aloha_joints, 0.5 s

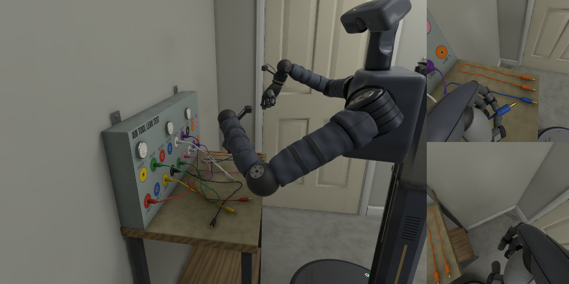R joints 55 70 -35 119 79 -96 91, 466 -303 1050, -8 52 -85, 70 -58 -42, 11, tips 17 28 106, 17 66 108, 6 43 74, -10 40 66, -22 39 60. L joints 54 26 -51 96 75 -80 24, 490 10 929, -46 -21 -86, -71 66 22, 0, tips 17 -37 106, 19 -58 108, 7 -44 64, -10 -41 58, -21 -40 52. Torso joints 682. Base. Camera 170 988 1369, 40 -85 -35, -91 -41 -5
[0.938, 0.452, -0.897, 1.677, 1.309, -1.405, 0.417, 0.00, 0.017, -0.037, 0.106, 0.019, -0.058, 0.108, 0.007, -0.044, 0.064, -0.010, -0.041, 0.058, -0.021, -0.040, 0.052, 0.965, 1.227, -0.610, 2.079, 1.380, -1.682, 1.582, 0.11, 0.017, 0.028, 0.106, 0.017, 0.066, 0.108, 0.006, 0.043, 0.074, -0.010, 0.040, 0.066, -0.022, 0.039, 0.060, 0.682, 0.000, 0.000, 0.000]

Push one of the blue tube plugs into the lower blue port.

[0.962, 0.575, -0.818, 1.773, 1.191, -1.553, 1.107, 0.00, 0.019, -0.050, 0.098, 0.021, -0.043, 0.099, 0.007, -0.045, 0.061, -0.010, -0.042, 0.055, -0.022, -0.042, 0.049, 0.965, 1.227, -0.610, 2.080, 1.380, -1.682, 1.582, 0.11, 0.017, 0.029, 0.107, 0.017, 0.065, 0.108, 0.006, 0.043, 0.074, -0.010, 0.040, 0.066, -0.021, 0.039, 0.060, 0.682, 0.000, 0.000, 0.000]
